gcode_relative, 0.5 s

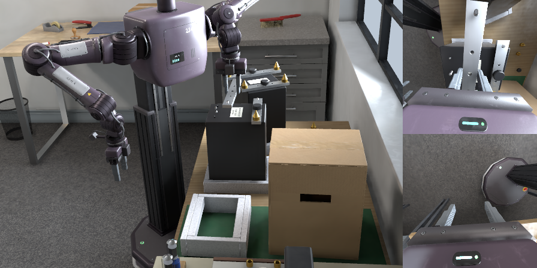R 180 -369 850, 0 1 -100, -63 77 0, 70. L 320 76 1077, 0 1 -100, 78 62 1, 34. Base. Camera 1626 -1106 1790, -70 55 -45, 64 77 -7

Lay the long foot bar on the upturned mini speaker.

T2 G91 G1 X-25.1 Y-59.7 Z-20.8 A-0.2 B0.3 C2.9 S0.3
